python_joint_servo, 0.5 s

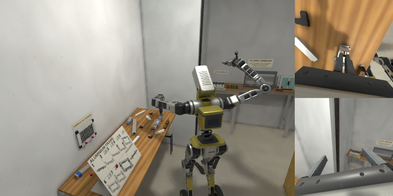R joints 32 117 29 111 -89 62 26, 356 -363 679, 99 -9 -7, -7 -96 26, 110. L joints 85 39 -100 62 -88 78 -5, 557 301 73, -1 1 -100, -48 -88 0, 8. Torso joints 414. Base. Camera -1280 619 1061, 92 -8 -39, -12 -99 -6
right.servo_j([0.565, 2.045, 0.503, 1.946, -1.548, 1.083, 0.450])
right.gripper.move(0.110)
left.servo_j([1.491, 0.677, -1.739, 1.090, -1.527, 1.362, -0.083])
left.gripper.move(0.008)
torso.move(0.414)
base.move(0.000, 0.000, 0.000)

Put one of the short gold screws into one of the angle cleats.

left.servo_j([1.466, 0.672, -1.742, 1.079, -1.534, 1.337, -0.087])
left.gripper.move(0.000)
